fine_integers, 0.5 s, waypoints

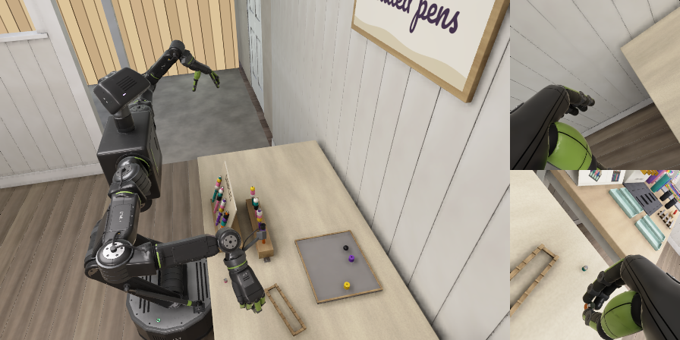R 372 -605 106, 0 0 -100, 35 -94 0, 4, tips 15 35 124, 24 55 125, 6 54 125, -10 43 56, -22 42 51. L 338 431 348, 0 0 -100, -99 -10 0, 96, tips 15 12 123, 21 -106 124, 4 -106 125, -13 -107 122, -28 -104 102. Base. Camera 311 -1145 1035, 12 78 -62, 98 -19 -5
37170,-60472,10587,30913,5575,-29,395,1468,3533,12375,2361,5462,12513,601,5394,12491,-1001,4287,5592,-2198,4203,5081,33772,43051,34808,-23294,21050,-7,9600,1505,1201,12308,2110,-10568,12423,397,-10621,12530,-1254,-10690,12154,-2815,-10437,10222,0,0,0

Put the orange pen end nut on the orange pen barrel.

40396,-49729,13972,27844,14502,-32,0,1605,4267,12164,2246,5094,12414,558,5103,12309,-1012,4319,5585,-2131,4121,5116,33764,43067,34807,-23299,21051,-18,9600,1503,1195,12310,2112,-10563,12425,395,-10616,12531,-1257,-10692,12153,-2817,-10435,10223,4,-6,-1
